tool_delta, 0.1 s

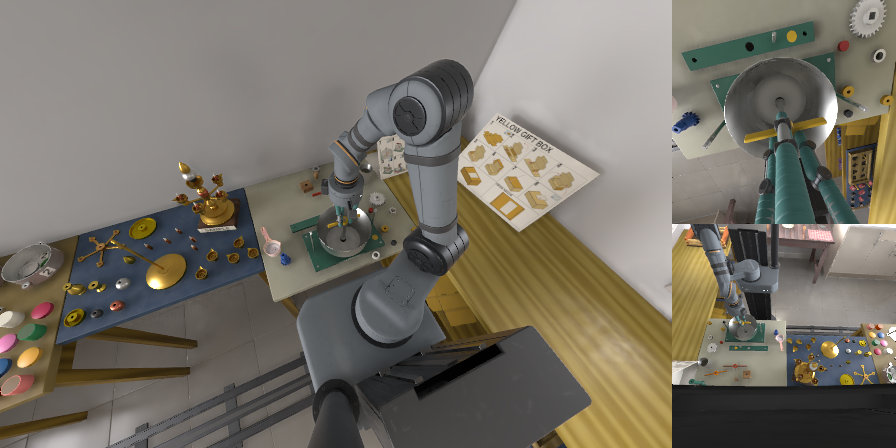R 29 655 430, 0 100 1, 61 -1 80, 27. Base. Head -22 58. Camera 822, 0 85 53, 100 0 0

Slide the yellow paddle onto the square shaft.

R500500515500500500492 B500500500 E501499
